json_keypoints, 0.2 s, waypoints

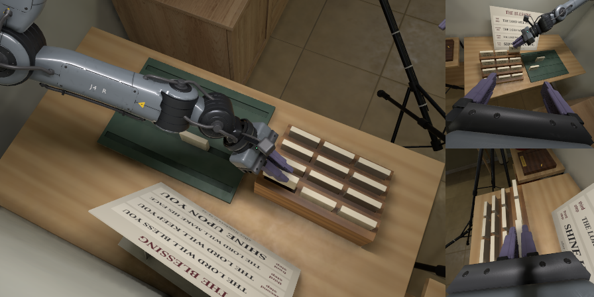R 462 -234 193, 69 25 -68, 34 -94 0, 13. L 439 115 407, -5 -78 -63, -100 2 5, 94. Base. Camera 587 -453 998, -30 19 -94, 66 75 -6
{"right": {"points": [378.8, -264.8, 274.2, 456.0, -219.0, 192.9, 467.2, -249.7, 192.8]}, "left": {"points": [444.3, 208.2, 482.4, 381.6, 116.0, 410.1, 495.5, 113.7, 404.3]}, "base": [0.0, 0.0, 0.000]}

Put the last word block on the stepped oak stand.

{"right": {"points": [381.9, -264.6, 260.4, 461.0, -224.8, 178.9, 467.9, -243.6, 178.8]}, "left": {"points": [444.7, 208.1, 483.2, 381.9, 116.0, 411.0, 495.8, 113.6, 405.1]}, "base": [0.2, -0.4, 0.000]}
